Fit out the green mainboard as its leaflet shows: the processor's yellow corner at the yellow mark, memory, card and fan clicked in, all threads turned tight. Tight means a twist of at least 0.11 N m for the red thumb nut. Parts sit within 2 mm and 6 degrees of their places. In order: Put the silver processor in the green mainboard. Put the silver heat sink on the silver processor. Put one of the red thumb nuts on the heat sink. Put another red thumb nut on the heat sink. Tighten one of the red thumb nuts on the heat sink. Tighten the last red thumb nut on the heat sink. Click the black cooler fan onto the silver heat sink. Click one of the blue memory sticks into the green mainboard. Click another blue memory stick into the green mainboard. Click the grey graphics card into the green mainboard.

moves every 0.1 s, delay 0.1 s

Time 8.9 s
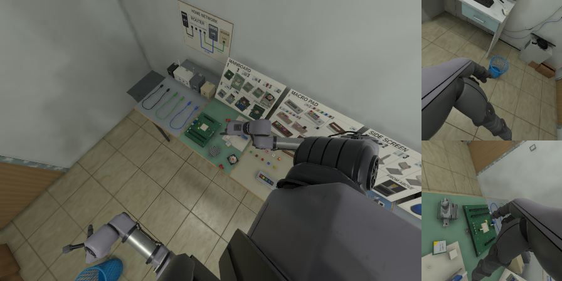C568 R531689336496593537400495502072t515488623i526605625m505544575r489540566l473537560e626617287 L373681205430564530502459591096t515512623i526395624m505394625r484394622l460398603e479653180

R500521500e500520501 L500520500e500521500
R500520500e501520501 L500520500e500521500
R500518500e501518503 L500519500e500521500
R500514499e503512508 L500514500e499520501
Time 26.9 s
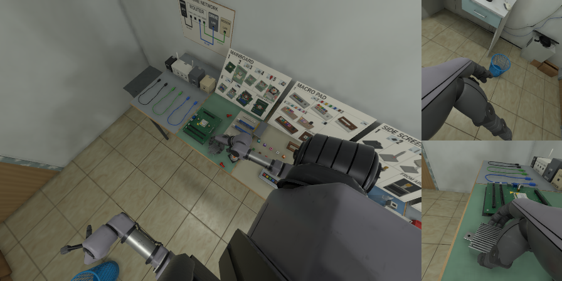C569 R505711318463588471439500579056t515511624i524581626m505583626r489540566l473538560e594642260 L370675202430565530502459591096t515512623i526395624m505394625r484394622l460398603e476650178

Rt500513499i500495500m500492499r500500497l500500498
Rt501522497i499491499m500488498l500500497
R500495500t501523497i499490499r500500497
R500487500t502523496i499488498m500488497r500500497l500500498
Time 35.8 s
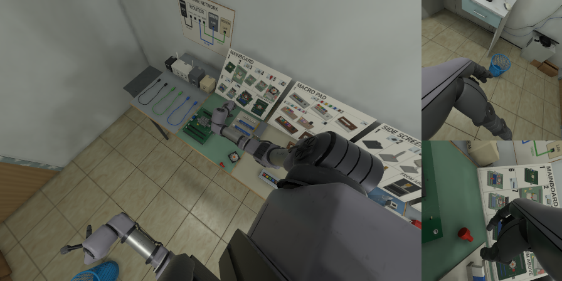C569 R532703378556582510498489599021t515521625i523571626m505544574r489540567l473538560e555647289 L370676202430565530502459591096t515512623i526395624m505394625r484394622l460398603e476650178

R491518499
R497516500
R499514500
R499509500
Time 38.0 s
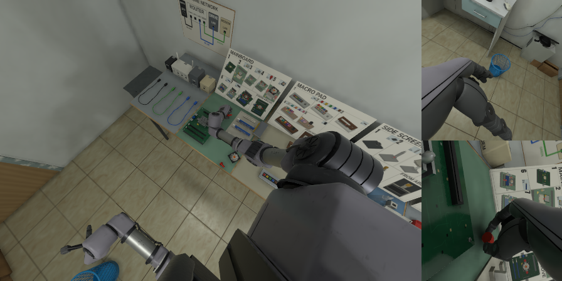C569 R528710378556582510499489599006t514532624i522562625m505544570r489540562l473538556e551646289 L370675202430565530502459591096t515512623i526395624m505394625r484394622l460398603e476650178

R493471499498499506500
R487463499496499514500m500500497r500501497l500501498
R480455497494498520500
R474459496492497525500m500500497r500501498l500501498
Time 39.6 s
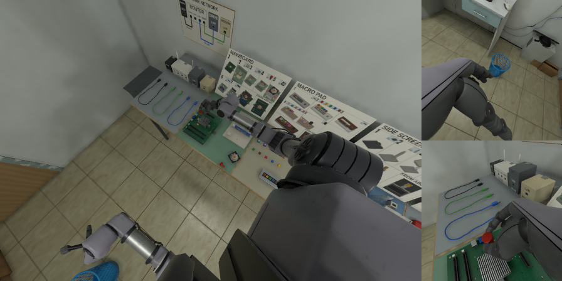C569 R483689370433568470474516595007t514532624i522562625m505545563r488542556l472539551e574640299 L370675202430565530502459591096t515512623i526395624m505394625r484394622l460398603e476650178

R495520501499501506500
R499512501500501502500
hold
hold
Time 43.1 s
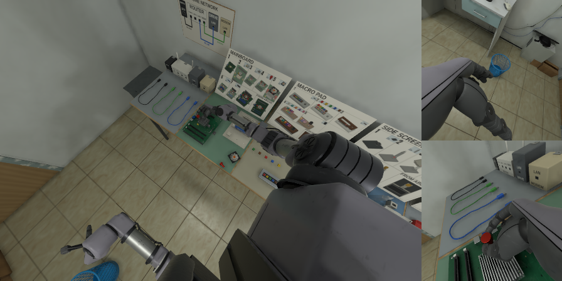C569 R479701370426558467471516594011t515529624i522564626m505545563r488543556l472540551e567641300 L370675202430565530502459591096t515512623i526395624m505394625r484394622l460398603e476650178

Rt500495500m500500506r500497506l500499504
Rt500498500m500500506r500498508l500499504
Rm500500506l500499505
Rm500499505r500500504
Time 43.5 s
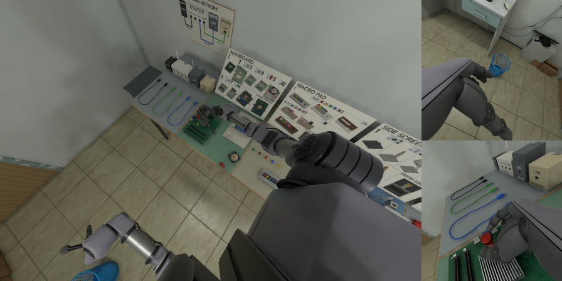C569 R479701370426558467471516594018t515524624i522569626m505544570r489540564l473539556e567641300 L370675202430565530502459591096t515512623i526395624m505394625r484394622l460398603e476650178

R500499500l500499503
R500498500
R500495500m500500501l500500501
R500490500l500500501
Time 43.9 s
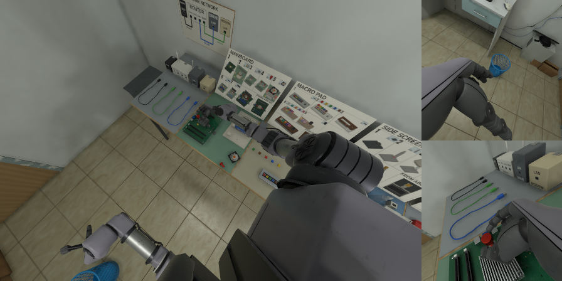C569 R479700370426558467471516594017t515524624i522569626m505544574r489540566l473538559e567641300 L370675202430565530502459591096t515512623i526395624m505394625r484394622l460398603e476650178

R500486500
R500486499
R500489499
R500494500
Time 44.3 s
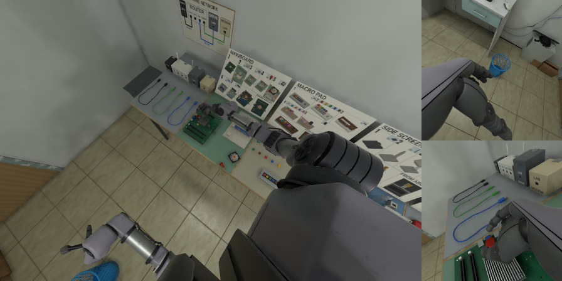C569 R479694370426558467471516594017t515524624i522569626m505544574r489540566l473538560e571640300 L370675202430565530502459591096t515512623i526395624m505394625r484394622l460398603e476650178

hold
hold
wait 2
R504498491502493500500t500499500i500501500
R508496482503485500500t500498500i500503500
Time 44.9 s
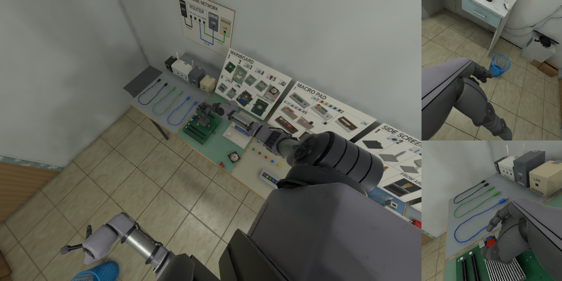C569 R480694369426558466470516594018t515524624i522569626m505544574r489540566l473538560e572640300 L370675202430565530502459591096t515512623i526395624m505394625r484394622l460398603e476650178

R512496473504478499500
R513495466506472498500
R514496461507469498500
R515498460506468499500
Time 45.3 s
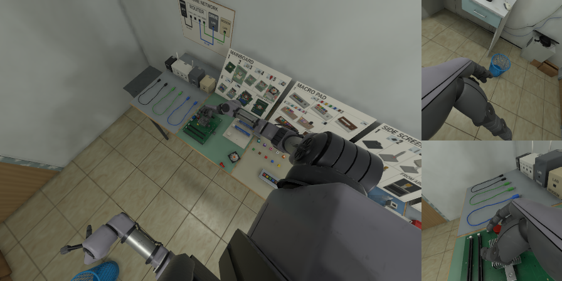C569 R485692356442563448440510580021t515522624i523572626m505544574r489540566l473538560e580636303 L370675202430565530502459591096t515512623i526395624m505394625r484394622l460398603e476650178

R515499460506468499500
R515499461506468499500
R514499459506468498500
R514499458506468498500
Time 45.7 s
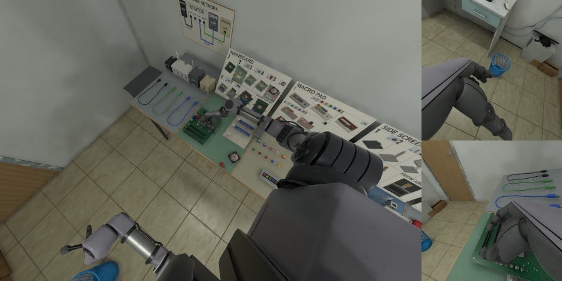C569 R492692341467569436414506551021t515522624i523572626m505544574r489540566l473538560e582634304 L370675202430565530502459591096t515512623i526395624m505394625r484394622l460398603e476650178

R514499458506468498500
R515499458506468498500
R514502458506468498500
R514506458506469498500
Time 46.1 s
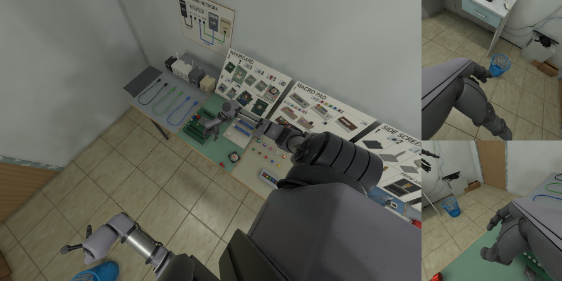C569 R500692321503577436400506502021t515522624i523572626m505544574r489540566l473538560e580638299 L370675202430565530502459591096t515512623i526395624m505394625r484394622l460398603e476650178

R513514459506470499500
R512521463505473499500
R509520471504479498500
R505515481503486499500
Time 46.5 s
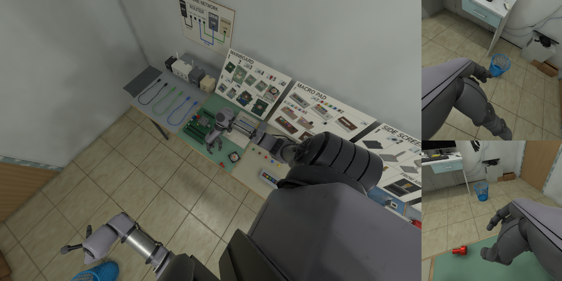C569 R506699305528581449408509463021t515522624i523572626m505544574r489540566l473538560e572645287 L370675202430565530502459591096t515512623i526395624m505394625r484394622l460398603e476650178

R503508491502493499500
hold
R500500500500499500500
hold
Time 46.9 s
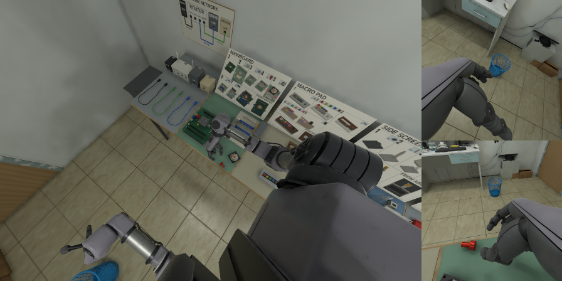C569 R508702302534582454411511455021t515522624i523572626m505544574r489540566l473538560e570646284 L370675202430565530502459591096t515512623i526395624m505394625r484394622l460398603e476650178

hold
hold
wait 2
R500501499
hold
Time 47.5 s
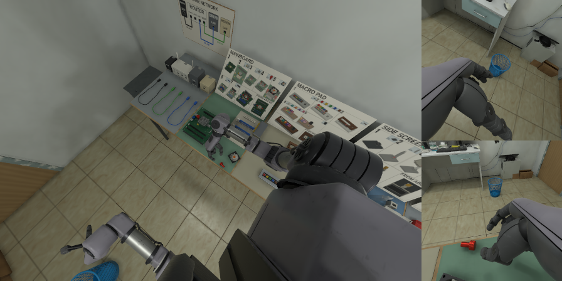C569 R508702302534582454412511454021t515522624i523572626m505544574r489540566l473538560e570646284 L370675202430565530502459591096t515512623i526395624m505394625r484394622l460398603e476650178

hold
hold
R506506491500499500500
R513513482500498499500
R515518480
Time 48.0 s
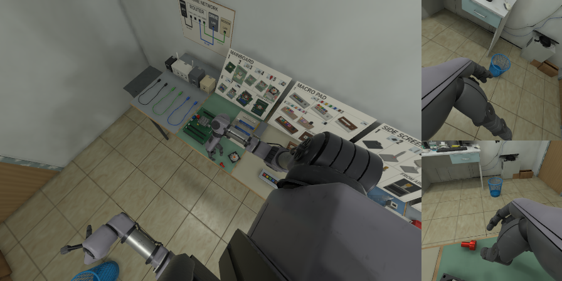C569 R509704300534582454412511453021t515522624i523572626m505544574r489540566l473538560e572647281 L370675202430564530502459591096t515512623i526395624m505394625r484394622l460398603e476650178

R511518485500499500500
R506518492
R502516497500499500500
R500510500
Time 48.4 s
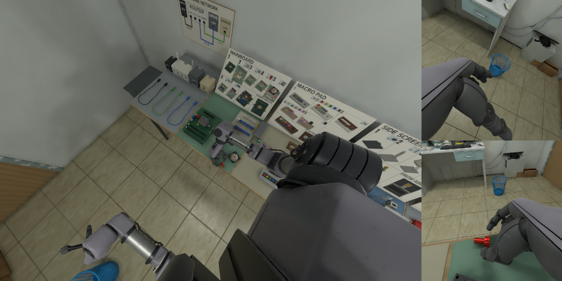C569 R514712294535582455413511452021t515522624i523572626m505544574r489540566l473538560e572648277 L370675202430565530502459591096t515512623i526395624m505394625r484394622l460398603e476650178

hold
hold
hold
Rt501502500i500498500
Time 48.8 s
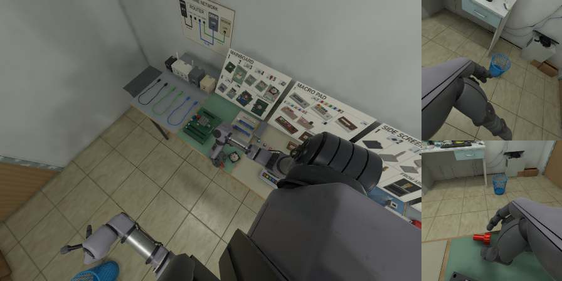C569 R514713294536582455413511452021t515522624i523572626m505544574r489540566l473538560e571648277 L370675202430565530502459591096t515512623i526395624m505394625r484394622l460398603e476650178

Rt500505500i499494500
Rt500505500
Rt500504500i500494500
Rt500504500i499494500
Rt500504500i499494500
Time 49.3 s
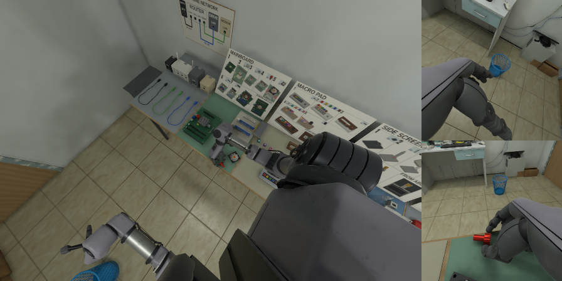C569 R514713294536582455413511452012t515527624i522565626m505544574r489540566l473538560e571648277 L370675202430565530502459591096t515512623i526395624m505394625r484394622l460398603e476650178

Rt500504500i499494500
Rt501502499i500496498
Rt501508498i499491497m500500498r500500499l500500498
Rt502514496i499487495m500500497r500500497
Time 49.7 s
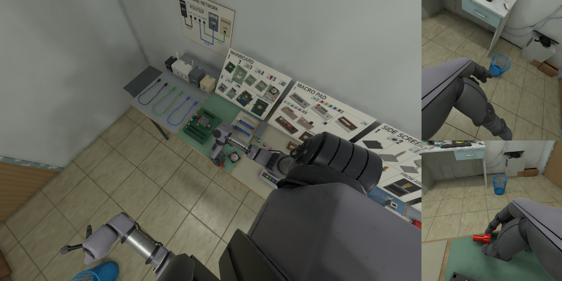C569 R514713294536582455413511452009t515528624i522561626m505544574r489540566l473538560e571648277 L370675202430565530502459591096t515512623i526395624m505394625r484394622l460398603e476650178

R500498500t502515496i499487495m500500497l500500497
R500490500t502516496i499487495m500500497r500500497
R499481502501500501500t503515496m500500497r500500497l500500498
R498479509504499505500m500500497l500500498
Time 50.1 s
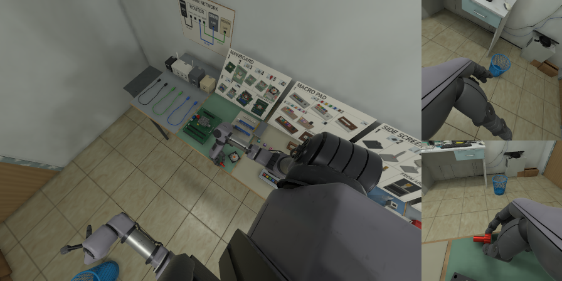C569 R513710294536582455413511452007t513530624i522560625m505544570r489540562l473538556e573648277 L370675202430565530502459591096t515512623i526395624m505394625r484394622l460398603e476650178

R496482517509498510500m500500497r500500497l500500498
R494485528515497516500
R492487536520496521500m500500497r500501497l500501498
R491488540522496523500
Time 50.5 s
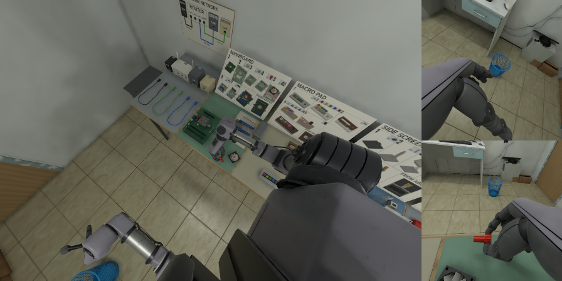C569 R511703304521594471414504450007t513530624i522560625m505544567r489540559l473538554e583644283 L370675202430565530502459591096t515512623i526395624m505394625r484394622l460398603e476650178

R490488541522496524500t504515496m500500497r500501498l500501498
R491489541523496524500
R491490541523496524500
R491491541523496524500m500501499r500502499l500501499
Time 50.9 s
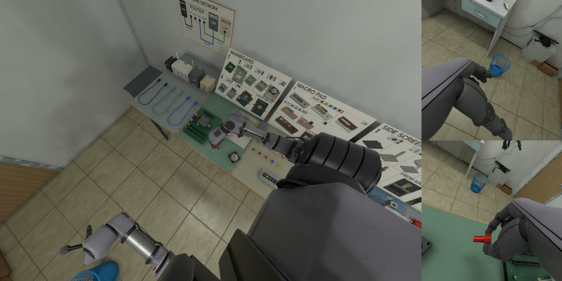C569 R505698323487599505418492444007t514530624i522560625m505544564r488541556l473539552e595635291 L370675202430565530502459591096t515512623i526395624m505394625r484394622l460398603e476650178

R491492542523495524500
R491493541523495524500
R491493542523496524500
R491494540521497523500
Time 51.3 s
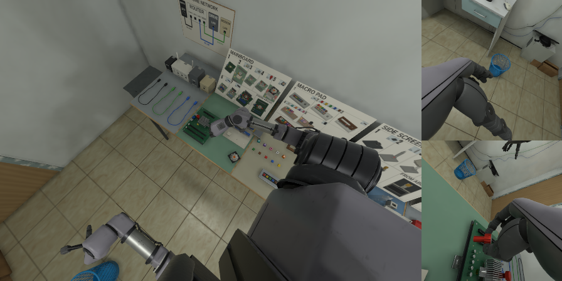C569 R500695339457585531425486435008t514530624i522560625m505545563r488543555l472540551e599630297 L370675202430565530502459591096t515512623i526395624m505394625r484394622l460398603e476650178

R492496536519497520500
R495505523513498513500
R497512510506499506500
R499511502502499502500t505515495
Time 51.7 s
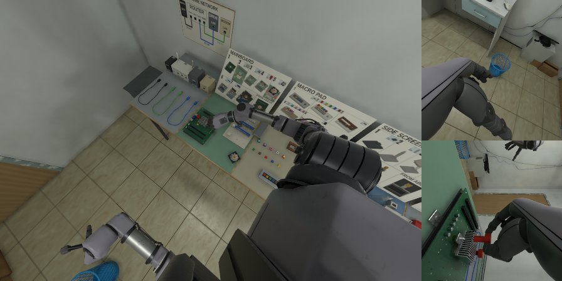C569 R497694355435558548432484428008t514530624i522560625m505545563r488543555l472540551e595629303 L370675202430565530502459591096t515512623i526395624m505394625r484394622l460398603e476650178

hold
R500500500
hold
R500501499
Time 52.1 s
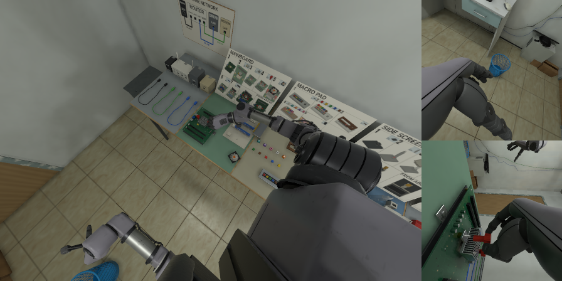C569 R496695356434557548433484427008t515530624i522560625m505545563r488543555l472540551e594629303 L370675202430565530502459591096t515512623i526395624m505394625r484394622l460398603e476650178

R500503499500500503500
R500505499499500505500
R500505499499500505500
R500504499500500503500
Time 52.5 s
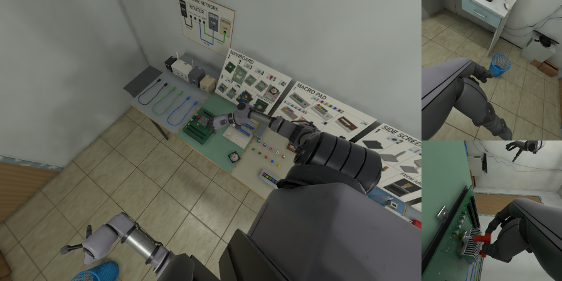C569 R496697355432555548434481428008t515530624i522560625m505545563r488543555l472540551e593630303 L370675202430565530502459591096t515512623i526395624m505394625r484394622l460398603e476650178

R500505500500500502500
R500505500
R500505500
R500505499
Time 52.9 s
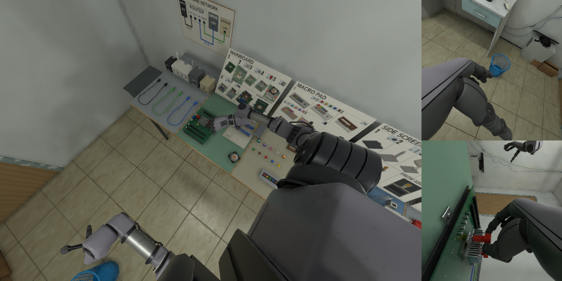C569 R496699355430553548435479427008t515530624i522560625m505545563r488543555l472540551e591632302 L370675202430565530502459591096t515512623i526395624m505394625r484394622l460398603e476650178

hold
hold
R500500499
hold
hold
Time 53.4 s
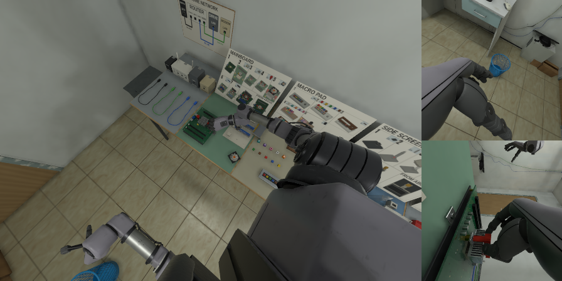C569 R496700355430553548434479427010t514527624i522561626m505545563r488543555l472540551e590632302 L370675202430565530502459591096t515512623i526395624m505394625r484394622l460398603e476650178

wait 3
Rt502508498i499493498
Rt500501500i500499500
Rt500499500i500501500
hold
Rt501500500i500501500
Rt501500500i500501500
Rt501496500i501504500
Rt501495500i501507500m500499505r500498504l500499504
Rm500498507r500497506
Rt500499500m500499508r500498507l500499505
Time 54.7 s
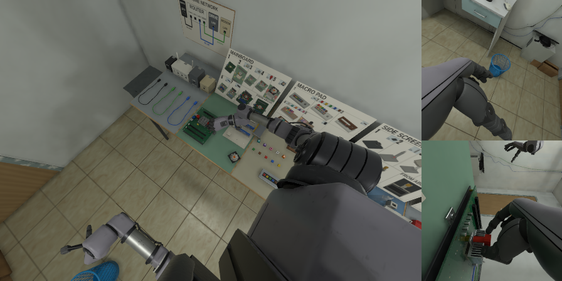C569 R496700355430553548434479428016t515524624i522565625m505544564r488543556l472540552e591632302 L370675202430565530502459591096t515512623i526395624m505394625r484394622l460398603e476650178

R500499500t500501500m500500506r500499506l500499504
R500498500i500501500m500501504r500500504l500499504
R500495500t500501500r500500503
R500489500t500501500m500500501
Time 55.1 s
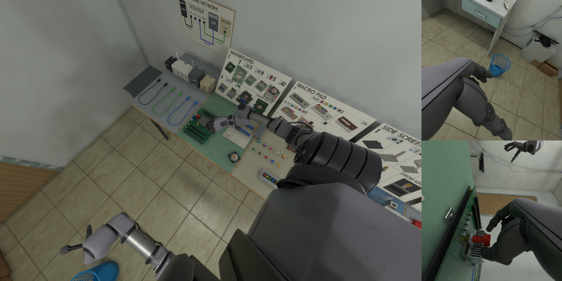C569 R496699355430553548434479428018t515523624i522569625m505543573r489540564l473538558e591632302 L370675202430565530502459591096t515512623i526395624m505394625r484394622l460398603e476650178

R500486500m500500501
R500486500
R500489500
hold
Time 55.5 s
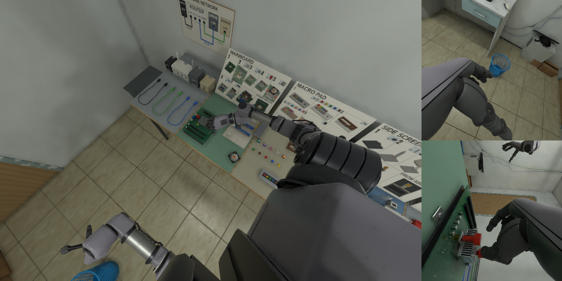C569 R496693355430553548434479428018t515524624i522569625m505544574r489540566l473538559e595628304 L370675202430565530502459591096t515512623i526395624m505394625r484394622l460398603e476650178

hold
hold
Rt500499500i500501500
Rt500493502i501510502m500500510
Rt499480502i502520502m500510531
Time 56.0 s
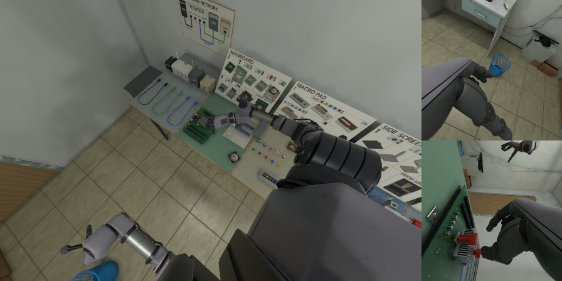C569 R496693355430553548434479428019t515523624i523570626m505544575r489540566l473538559e595628304 L370675202430565530502459591096t515512623i526395624m505394625r484394622l460398603e476650178

Rt500471500i503529500m500538547
Rt500472497i503526497m500553539
Rm500545519
Rm500529502
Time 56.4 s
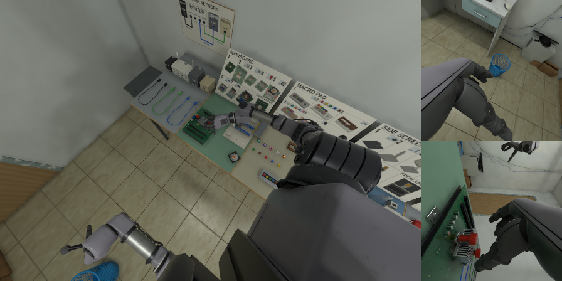C569 R496693355430553548434479428077t515496625i525600626m505576623r489540566l473538559e595628304 L370675202430565530502459591096t515512623i526395624m505394625r484394622l460398603e476650178

Rm500514499
hold
hold
R500498500 L500499500
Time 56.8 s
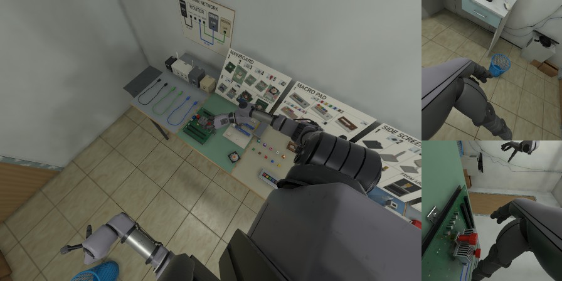C569 R496693355430553548434479428096t515488623i526605624m505606625r489540566l473538559e595628304 L370675202430565530502459591096t515512623i526395624m505394625r484394622l460398603e476650178

R500493500e500493500 L500494500e500494500
R500486501e500486500 L500486500e500486500
R500480501e500480500 L500479500e500480500
R500475500e503476501 L500475500e499479500
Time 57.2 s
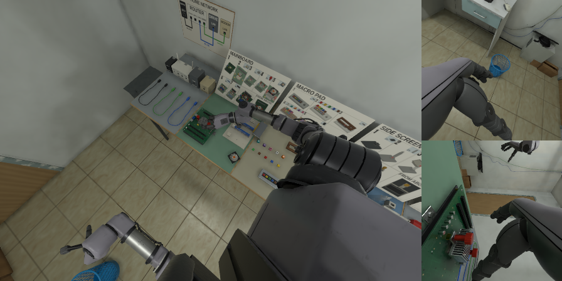C569 R497693356430553548435479427096t515488623i526605624m505606625r489540566l473538559e596628306 L371676203430565530502459591096t515512623i526395624m505394625r484394622l460398603e477650179

R500475499e503477501 L500475500e499479501
R500479500e501479500 L500478500e499479500
R500479500e500479500 L500479500e500479500
R500479500e500479500 L500480500e500479500
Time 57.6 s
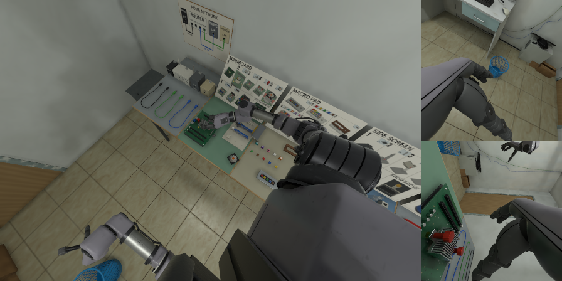C569 R496691358430553548434479428096t515488623i526605624m505606625r489540566l473538559e596626307 L370674205430565530502459591096t515512623i526395624m505394625r484394622l460398603e476648181

R500479500e500479500 L500480500e500479500
R500481500e500480499 L500480500e500479500
R500481500e500480499 L500481500e500480500
R500480500e500480499 L500481500e500479500
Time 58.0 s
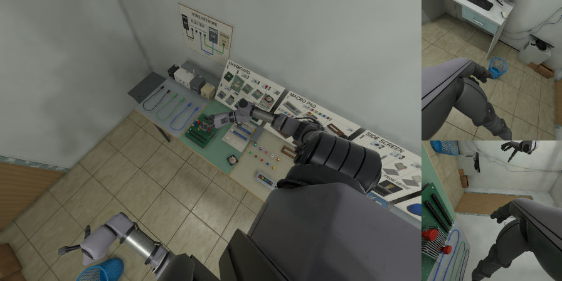C569 R497691359430553548434479427096t515488623i526605624m505606625r489540566l473538559e598627308 L371674206430565530502459591096t515512623i526395624m505394625r484394622l460398603e477650182

R500485500e497483498 L500485500e501480500
R500491500e496489498 L500491500e501485499
hold
R500500500
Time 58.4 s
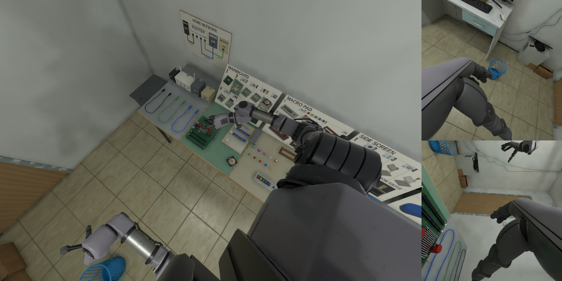C568 R493693359429553547436479426096t515488623i526605624m505606625r489540566l473538559e593629310 L370676205429565529501460591096t515512623i526395624m505394625r484394622l460398603e477650182

hold
hold
hold
B505502497
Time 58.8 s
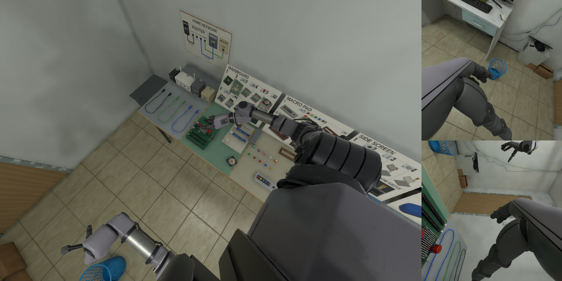C568 R493694359429553547436479426096t515488623i526605624m505606625r489540566l473538559e593629310 L370677205429565529501459591096t515512623i526395624m505394625r484394622l460398603e477651182

B515505493
B526509488
B535513484
B544516479
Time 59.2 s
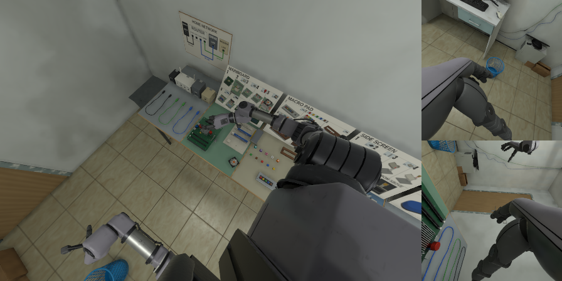C569 R496693362430553549434479428096t515488623i526605624m505606625r489540566l473538559e594628310 L368675210430565531503459591096t515512623i526395624m505394625r484394622l460398603e474649185

B551518476
B557520473
B560521471
B563521470
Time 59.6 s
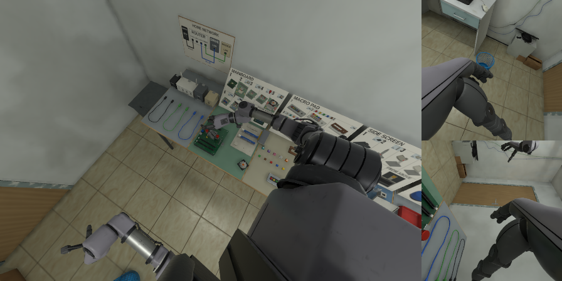C568 R494695361431553549433479429096t515488623i526605624m505606625r489540566l473538559e592630308 L364678211431565532504460591096t515512623i526395624m505394625r484394622l460398603e470652184

B562521471
B561521471
B558520472
B552518475
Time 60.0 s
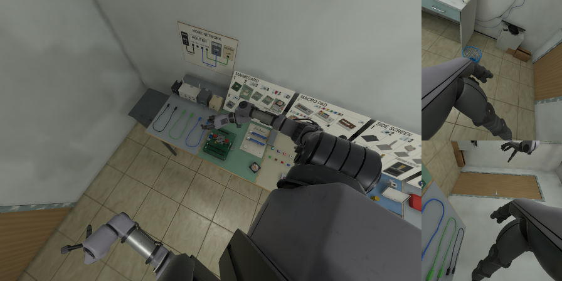C570 R499692356431553549433479429096t515488623i526605624m505606625r489540566l473538559e599628303 L369675207430564532504460591096t515512623i526395624m505394625r484394622l460398603e478649178

L501500500 B545516478
B536513483
B528510487
B518507492
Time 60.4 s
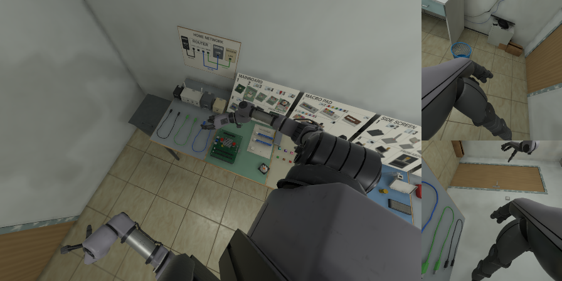C569 R497696358430553548435479427096t515488623i526605624m505606625r489540566l473538559e597631307 L371678205430565530502459591096t515512623i526395624m505394625r484394622l460398603e480653180

B508503496
hold
hold
hold
